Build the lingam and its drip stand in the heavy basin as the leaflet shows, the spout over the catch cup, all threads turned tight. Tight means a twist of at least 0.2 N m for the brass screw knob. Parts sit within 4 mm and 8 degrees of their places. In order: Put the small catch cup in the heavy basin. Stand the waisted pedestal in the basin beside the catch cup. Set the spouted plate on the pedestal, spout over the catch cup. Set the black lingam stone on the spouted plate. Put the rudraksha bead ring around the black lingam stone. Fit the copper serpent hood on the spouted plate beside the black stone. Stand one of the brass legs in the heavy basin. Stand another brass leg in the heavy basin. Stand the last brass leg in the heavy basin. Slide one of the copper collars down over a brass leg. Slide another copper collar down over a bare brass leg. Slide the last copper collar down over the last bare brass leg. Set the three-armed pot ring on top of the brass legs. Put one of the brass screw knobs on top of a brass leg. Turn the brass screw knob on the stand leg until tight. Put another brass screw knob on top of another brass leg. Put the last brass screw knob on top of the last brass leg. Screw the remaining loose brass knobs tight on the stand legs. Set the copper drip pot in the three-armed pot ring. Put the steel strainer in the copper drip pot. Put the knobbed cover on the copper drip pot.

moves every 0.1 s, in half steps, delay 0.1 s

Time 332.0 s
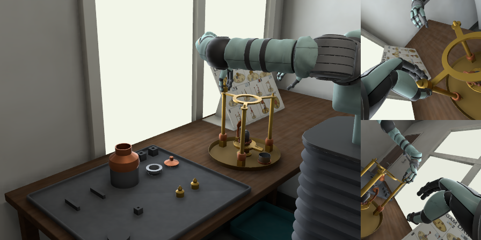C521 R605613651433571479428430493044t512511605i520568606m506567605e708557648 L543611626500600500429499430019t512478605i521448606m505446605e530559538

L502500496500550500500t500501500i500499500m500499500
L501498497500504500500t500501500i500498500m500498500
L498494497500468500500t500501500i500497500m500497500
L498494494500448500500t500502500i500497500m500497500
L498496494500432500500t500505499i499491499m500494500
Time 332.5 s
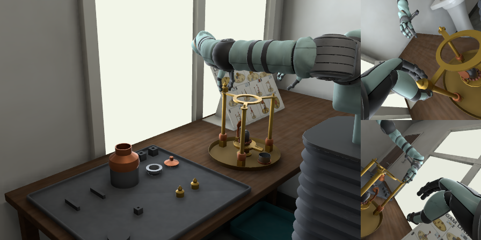C521 R606613651433571479429430493044t512511605i520568606m506567605e708557648 L543611626500600500421499439024t512481605i521445606m505443605e535562544

L501498497500416500500t500503499m500496500
L503496498502408499500i499495499e474454462
L503496498502406499500t500499500i500499500
L502496496502406499500i500501500
L501496497502406499500
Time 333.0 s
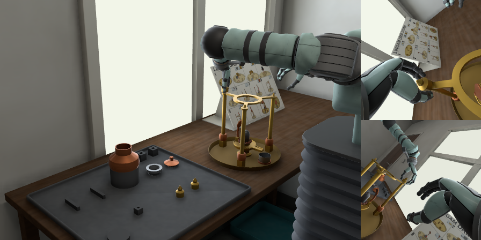C521 R606613651433571479429430493044t512511605i520568606m506567605e708557648 L543612626500600499491499400033t512484604i520438605m505439605e527551533

L501496497500404500500
L499496498501404502500
L499496498499404503500
L499496498499404503500
L499494498499404503500
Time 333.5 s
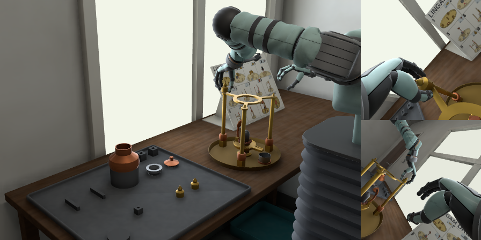C521 R606613651433571479429430493044t512511605i520568606m506567605e708557648 L542611626501600500573499432032t512483604i520438605m505439605e534539542

L501496497498404501500
L502496496498412501500t500495500i500505500m500505500
L502496496498424501500
L502496496498448501500i500505500m500505500
L502496496498476501500t500496500i500505500m500504500
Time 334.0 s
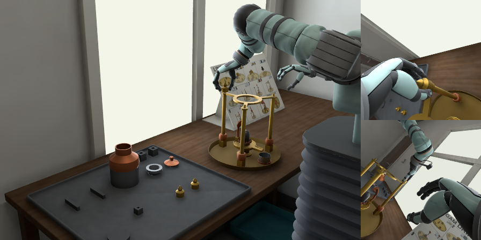C521 R606613651433571479429430493044t512511605i520568606m506567605e708557648 L542611626501600501600499504024t512479604i520442605m505443605e551539557

Lt500499500i499500500m500501500
Lt501494499i499501500m500502499
Lt502489497i499503499m500504498
L501496497500516500500t502488497i500505499m500505498
L501496497500542500500t501488497i500507498m500507498
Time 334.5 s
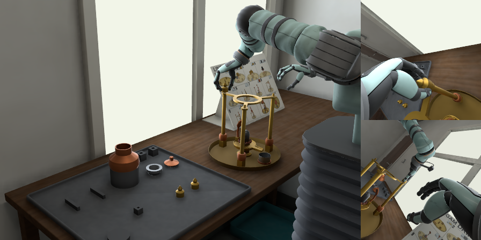C521 R606613651433571479429430493044t512511605i520568606m506567605e708557648 L542611626500600500600500509021t513477604i520444605m505444605e553540559

L500498496500568500500e453486464
L500498496500588500500
L500496496500598500500
L500498496501600497500
L500498496501600497500
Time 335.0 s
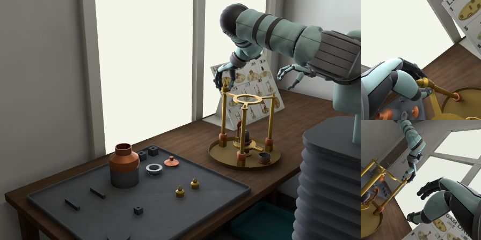C521 R606613651433571479429430493044t512511605i520568606m506567605e708557648 L543611626500600499579500438019t514477604i521445605m505445605e540538548

L501498497502600499500e453526445
L501498497502600499500
L501496497502598499500
L498496497502596499500
L498498497501598497500
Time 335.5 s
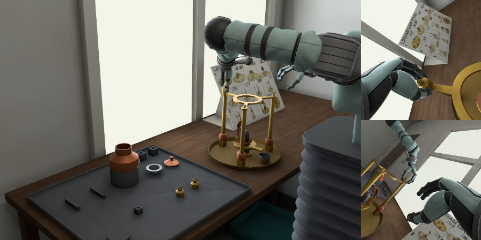C521 R606613651433571479429430493044t512511605i520568606m506567605e708557648 L543611626499600499497499400019t514477604i521445605m505445605e528545534

L499498498501600497500t498489497i499505499
L501496497501600497500
L502496496501594497500t499494499i499503500m500503499
L503496498501582497500t500499500i500501500m500501500
L502496496500546500500t501501500i500499500m500499500
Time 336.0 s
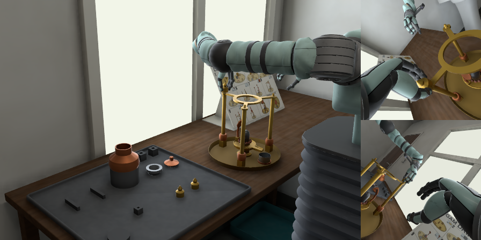C521 R605613651433571479428430493044t512511605i520568606m506567605e708557648 L542611626500600500419500441020t513478605i520445605m505445605e533562541

L502498496500488500500t500501500i500498500m500498500e496510493
L501498494500442500500t500502500i500498500m500498500
L498496494500416500500t500502500i500497500m500497500
L498498494500404500500t500504500i500496500m500496500
L501498497502400499500t499503500m500496500
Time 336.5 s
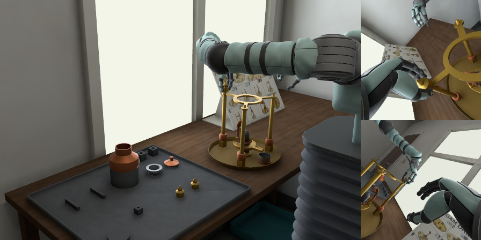C521 R605613651433571479429430493044t512511605i520568606m506567605e708557648 L542611626499600499445499416026t514480605i520442605m505442606e530562537

L503496498502400499500
L503496498502400499500
L503496498502400499500
L501496497500400500500
L498496497501400502500e541472557
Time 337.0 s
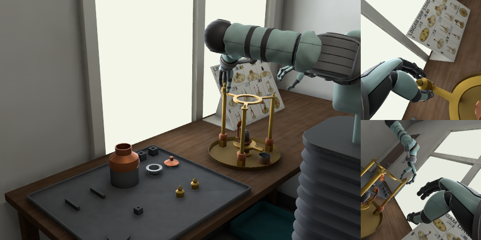C521 R606613651433571479429430493044t512511605i520568606m506567605e708557648 L543612626501600499536499407032t513483605i520439606m505438606e528547535

L499496498499400503500
L499496498499398503500
L501496497499398503500
L501496497498406501500t499493500i500506500m500506500e576492568
L501496497498420501500
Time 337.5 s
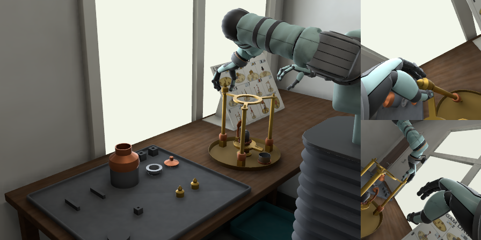C521 R606613651433571479429430493044t512511605i520568606m506567605e708557648 L542612626501600501597499475031t513483605i520439606m505438606e542541551

L502496496498442501500i499506500m500506500
L501496494498472501500t500498499i499501499m500501499
L500496496498492501500t502493498i499503499m500502499
Lt502489497i499504499m500504498
Lt502488497i499505499
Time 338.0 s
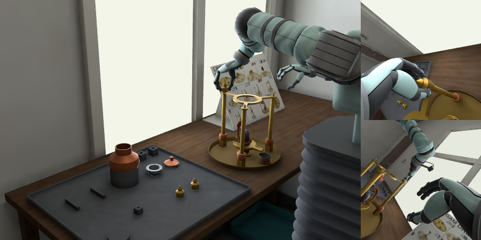C521 R606613651433571479429430493044t512511605i520568606m506567605e708557648 L542611626500600500599500510021t512477604i520444605m505444605e552541559

Lt502488497i499507498m500505498
L502496496500514500500
L501496497500540500500
L500496496500566500500
L500498496502584499500
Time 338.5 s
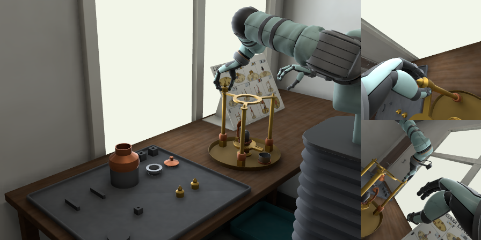C521 R606613651433571479429430493044t512511605i520568606m506567605e708557648 L543611626500600500599500489019t513476604i520444605m506445605e549541557

L500498496501596497500
L500498496499600498500
L501498497500600500500
L501498497502600499500e454526444
L501496497502600499500
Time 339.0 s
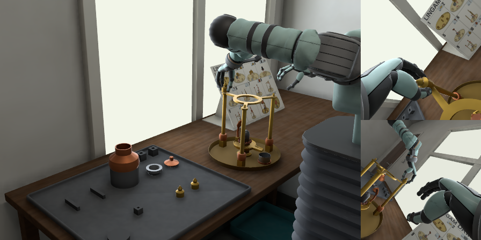C521 R605613651433571479429430493044t512511605i520568606m506567605e708557648 L543612626500600499552499415019t513477604i520444605m506445605e532544541

L500496496502598499500t499488497
L498498497501598497500
L499498498501598497500
L499496498501600497500
L499496498501600497500
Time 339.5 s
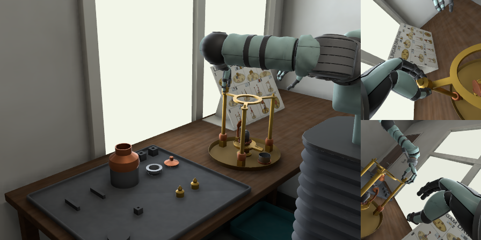C521 R606613651433571479429430493044t512511605i520568606m506567605e708557648 L542612626499600499463498407019t512476604i520444605m506445605e527555533

L501496497501596497500t500493498i500504499m500502499
L503496498502584499500t500499500i500501500m500501500
L505496497502552499500t500501500i500499500m500499500
L504496495500494500500t500501500i500498500m500499500e501510497
L501498494500444500500t500502500i500498500m500498500
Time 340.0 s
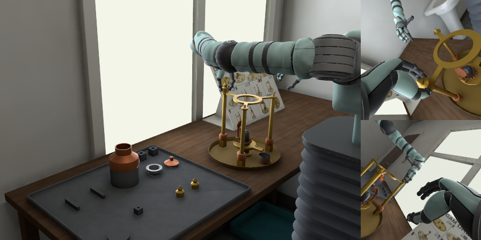C521 R606614652433571479429430493044t512511605i520568606m506567605e708557648 L543612627500600500413500450022t513478605i520443605m506444605e538564547

L498496494500418500500t500502500i500497500m500497500
L498496494500404500500t500504500i500497500m500496500
L501498497502400499500
L503498498502400499500
L503498498502402499500i500499500m500499500
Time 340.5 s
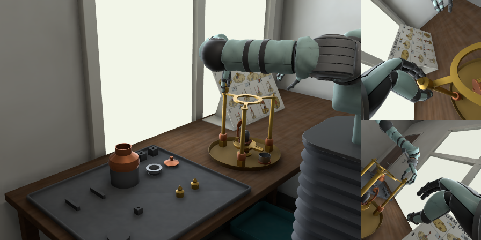C521 R605613651433571479429430493044t512511605i520568606m506567605e708557648 L542612626500600499479499402030t512482605i520439605m506440605e527559533

L502496499502400499500
L501496497500398500500
L498496497501400502500
L499496498501400502500m500499500e549474566
L499496498499398503500
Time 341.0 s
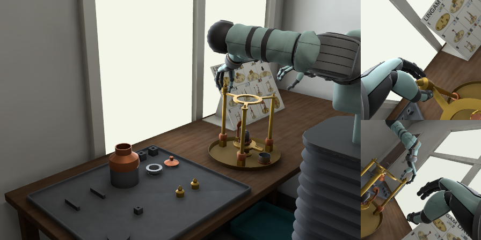C521 R606613651433571479429430493044t512511605i520568606m506567605e708557648 L543612626501600500567499426031t512483605i520439605m506439605e530548539

L501496497499398503500
L502496496498404501500t500495500i500505500m500504500
L501496497498418501500t500494500
L501496497498440501500i500505500m500504500
L501496494498470501500t501500500i500504500m500504501
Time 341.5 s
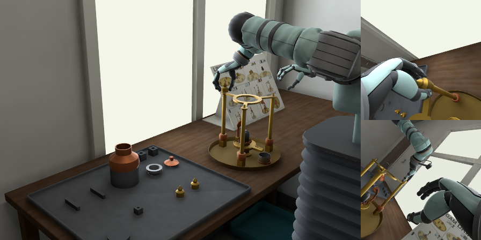C521 R606613651433571479429430493044t512511605i520568606m506567605e708557648 L542612627500600501600500502024t512479605i520443605m506442605e547545556

Lt501500500i500501500m500502501
Lt501494498i500502499m500501499
Lt501491498i499502499m500501498
L501496497500510500500t500493499m500501499
L501496497500536500500t500494499i499503499m500502499
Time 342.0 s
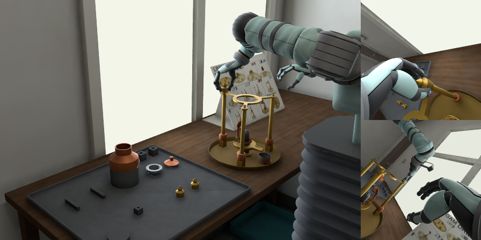C521 R606613651433571479429430493044t512511605i520568606m506567605e708557648 L543612626500600500600500509021t513477604i520444605m506443605e550545558

L501496497500564500500t500493498i500505499m500503499
L500496496500584500500m500504499
L498496494500594500500t500491498e436510441
L500498496499600498500t500490498i499505499
L501498497501602497500t500489497m499504498
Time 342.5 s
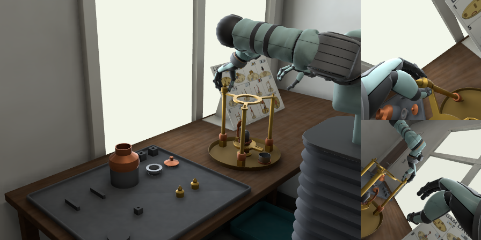C521 R606613651433571479429430493044t512511605i520568606m506567605e708557648 L543612626500600499582500442020t513477604i520445605m506444605e537545547

L501496497502602499500t500488497i499507498m499505498e456526443
L500498496502600499500
L500498496501600497500
L498496497501600497500
L497496499502600499500
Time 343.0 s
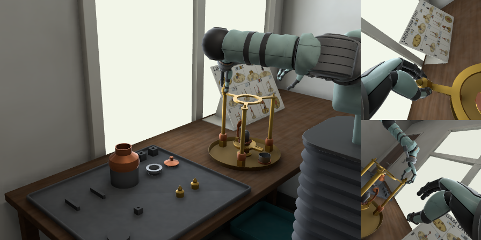C521 R606613651433571479429430493044t512511605i520568606m506567605e708557648 L543612626500600498499498400019t513476604i520445605m505444604e527552533

L499496498502600499500
L501496497501602497500
L502496499501596497500t499493498i499504499m500503499
L503496498501582497500t500499500i500501500m500501500
L503496498502552499500t500501500i500499500m500499500
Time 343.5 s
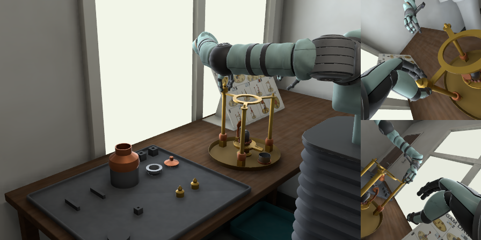C521 R605613651433571479428430493044t512511605i520568606m506567605e708557648 L542612626500600500420499440020t513477604i520445605m505444604e533564541

L504496495500496500500t500501500i500498500m500498500
L501496494498446501500t500501500i500498500m500497500
L498498494500416500500t500502500i500497500m500497500e448484433
L498498494502402499500t500503500i500497500
L502496496502400499500m500499500
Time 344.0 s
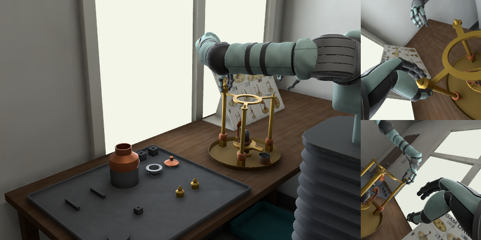C521 R605613651433571479429430493044t512511605i520568606m506567605e708557648 L542612626499600499444499417026t513479605i520441605m505440605e530563538

L503496498502400499500t500503500
L503496498502400499500i500499500
L503498498502402499500i500499500m500499500
L502496499501400502500i500499500
L499496498501398502500
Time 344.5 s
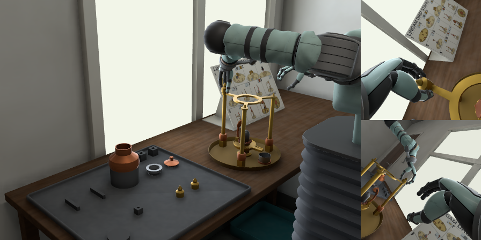C521 R606613651433571479429430493044t512511605i520568606m506567605e708557648 L543612626501600499534499406031t513483605i520439605m505439605e528548535

L499496498501398502500i500499500
L499496498498400501500e563476569
L501496497498400501500
L502496496499404503500t500495500i500505500m501503501
L502496496497418502500t500494500m501504501
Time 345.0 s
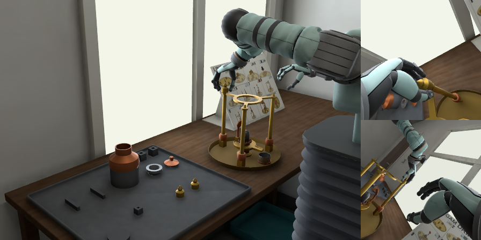C521 R606613651433571479429430493044t512511605i520568606m506567605e708557648 L542612626501600501597499474031t513483605i520438605m505439605e541541550

L502494496498440501500i500505500m500504500
L501496494498468501500t500499500i500501500m500501500
Lt500495499i499502500m500503499
Lt501490497i499504499m500505498
Lt501491498
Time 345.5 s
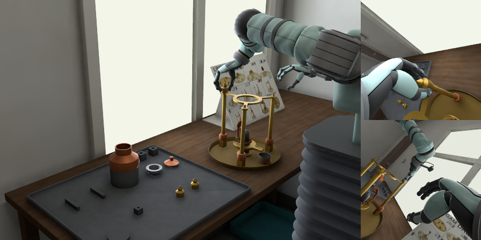C521 R606613651433571479429430493044t512511605i520568606m506567605e708557648 L542612626500600500599500511022t513478605i520443605m506443605e552542559

L501498497500512500500i500505499
L501498497500538500500
L501496497500562500500t500492498
L500498496502584499500i499503499
L500498496501596497500t499491498i499504499m500504499
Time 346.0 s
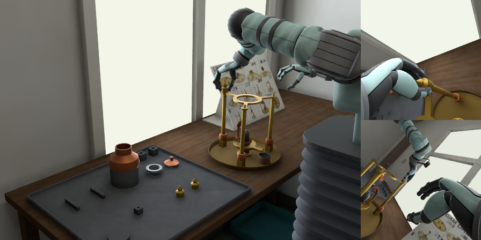C521 R606613651433571479429430493044t512511605i520568606m506567605e708557648 L543612626499600499597500476020t514476604i520445605m505444605e546542555

L500498496499600498500t499490497m500505499
L500498496502600499500t499489497i499505499e443524437
L500498496502600499500
L501498497501600497500m500506498
L501498497501602497500
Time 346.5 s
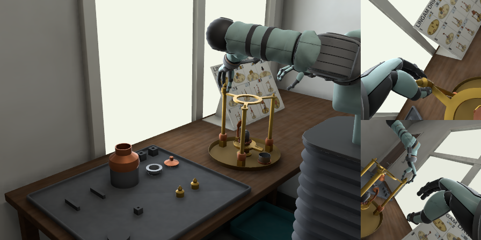C521 R606613651433571479429430493044t512511605i520568606m506567605e708557648 L543612626499600499537499407019t514476604i520445605m505444605e530546538

L498498497502600499500
L496496498502600499500
L499498498501600497500
L501498497501600497500
L501498497501596497500t499493498i500503499m500503499
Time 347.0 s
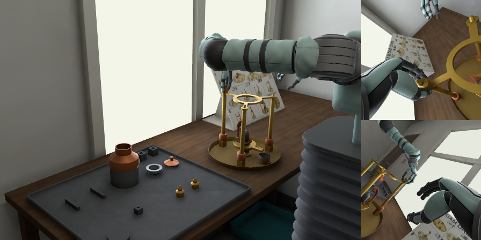C521 R606613651433571479428430493044t512511605i520568606m506567605e708557648 L542612626499600499445499416019t514476604i520445605m505444605e528559534

L502498499501584497500t500499500i500501500m500501500
L503496498501550497500t500501500i500499500m500499500
L504498495500494500500t500501500i500498500m500498500e499510498
L501498494498446501500t499502500i500498500m500497500
L498496494500416500500t499502500i500497500m500497500
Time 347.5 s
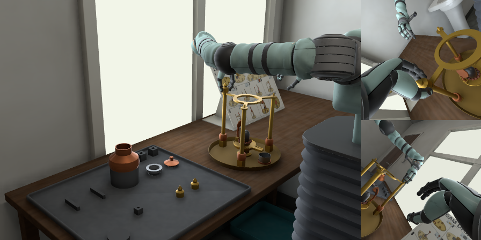C521 R606614652433571479429430493044t512511605i520568606m506567605e708557648 L543612626500600500419499441023t514478605i520443605m505442605e536565545

L498496494500404500500t500504500i500496500m500496500
L502498496502400499500m500498500
L503498498502400499500t500503500
L503496498502402499500t499501500i500499500
L502496499502400499500t499501500
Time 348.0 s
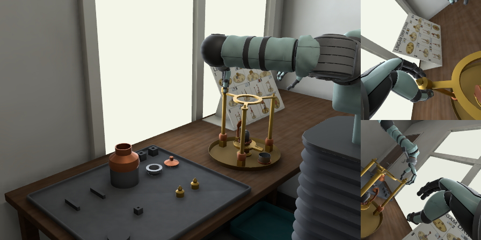C521 R606613651433571479429430493044t512511605i520568606m506567605e708557648 L543612626500600499497499400031t514482605i520439605m505439605e526556532

L499496498501400502500
L499496498501400502500
L499496498501398502500m500499500
L499496498498398501500e560480571
L501496497498400501500
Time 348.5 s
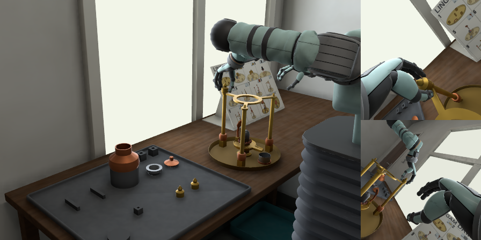C521 R605613651433571479429430493044t512511605i520568606m506567605e708557648 L543612626501600500580499440032t513483605i520439605m505438605e533548542

L501496497499404503500t499495500i500505500m500505500
L501496494497418502500m500505500
L501496494498440501500t500495500i500505500m500505500
L502496496498468501500t500495500i500504500m500505500
Lt501496499i500502499m500502499
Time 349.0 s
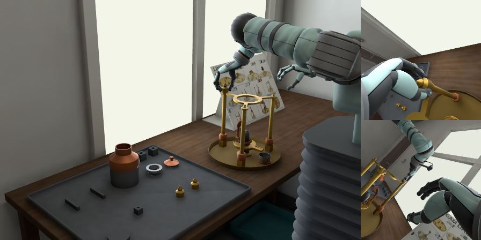C521 R606613651433571479429430493044t512511605i520568606m506567605e708557648 L542612626500600501600500509023t512479605i520444606m505443605e549545557

Lt501492498i499504499m500503499
Lt502488496i499505498m500504498
L501496497500512500500t501489497
L501496497500536500500t501489497i499507498m500506498
L500496496500562500500
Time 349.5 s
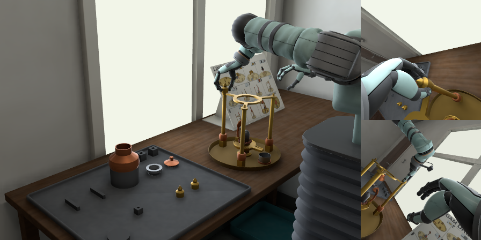C521 R606613651433571479429430493044t512511605i520568606m506567605e708557648 L543612626500600499600500503020t513476604i520444605m506444605e550545558

L498496494502584499500
L500496496502596499500m499505498
L500496496502600499500e440514436
L501496497499600498500
L501498497499602498500
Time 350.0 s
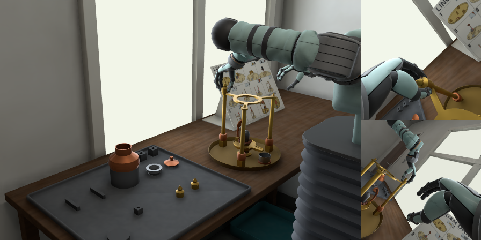C521 R605613651433571479429430493044t512511605i520568606m506567605e708557648 L543612626500600499569500428019t513477604i520444605m505445605e534547543

L501498497502602499500
L500496496502600499500
L498496497501600497500
L497496499501600497500
L499496498502600499500
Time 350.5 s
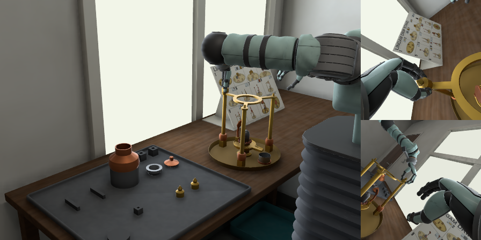C521 R606613651433571479429430493044t512511605i520568606m506567605e708557648 L543612626499600498480498402019t513477604i520444605m505445604e526555532

L501496497501600497500
L502496496501596497500t499493498i499504499m500502499
L503496498501584497500t500499500i500501500m500501500
L503496498501550497500t500501500i500499500m500499500
L502496496500494500500t500501500i500498500m500498500
